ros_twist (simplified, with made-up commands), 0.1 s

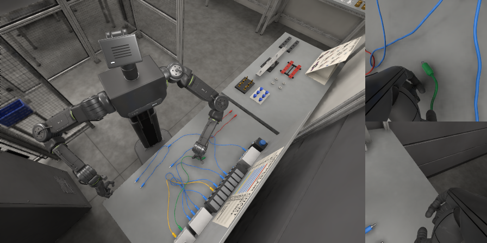R 344 -362 136, 3 52 -85, 72 -60 -34, 10, tips 14 23 90, 15 55 92, 6 36 63, -8 34 55, -18 33 50. L 417 173 16, -10 -47 -88, -2 -88 47, 19, tips 14 -17 90, 14 -62 92, 5 -36 63, -8 -34 56, -18 -33 50. Base. Camera 623 -96 1160, -38 26 -89, 53 85 2

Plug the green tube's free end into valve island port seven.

right_twist: {linear: {x: 0.000, y: 0.000, z: 0.000}, angular: {x: 0.00, y: 0.00, z: 0.00}}
right_gripper: {position: 0.010}
right_thumb: {thumb_x: 0.000, thumb_y: 0.000, thumb_z: 0.000}
right_index: {index_x: 0.000, index_y: 0.000, index_z: 0.000}
right_middle: {middle_x: 0.000, middle_y: 0.000, middle_z: 0.000}
right_ring: {ring_x: 0.000, ring_y: 0.000, ring_z: 0.000}
right_little: {little_x: 0.000, little_y: 0.000, little_z: 0.000}
left_twist: {linear: {x: 0.001, y: 0.025, z: 0.081}, angular: {x: 0.00, y: 0.00, z: 0.00}}
left_gripper: {position: 0.020}
left_thumb: {thumb_x: 0.000, thumb_y: 0.000, thumb_z: 0.000}
left_index: {index_x: 0.000, index_y: 0.000, index_z: 0.000}
left_middle: {middle_x: 0.000, middle_y: 0.000, middle_z: 0.000}
left_ring: {ring_x: 0.000, ring_y: 0.000, ring_z: 0.000}
left_little: {little_x: 0.000, little_y: 0.000, little_z: 0.000}
cmd_vel: {linear: {x: 0.000, y: 0.000}, angular: {z: 0.00}}
